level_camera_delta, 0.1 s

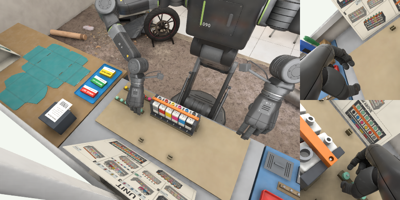R -104 732 439, 0 100 0, -24 0 -97, 16, tips 15 24 124, 15 68 125, 6 43 74, -10 40 66, -21 39 59. L 282 568 255, 0 100 0, 54 0 84, 40, tips 15 -19 124, 24 -74 125, 6 -74 125, -10 -41 66, -22 -39 59. Base. Camera 772, -7 83 56, 100 8 0

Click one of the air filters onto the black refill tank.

R500503500500501500496t500502500i500497500m500500501r501500500l500500501 L500500500500500500499t500500500i500500500m500500500r500500499l500500500 B500500500
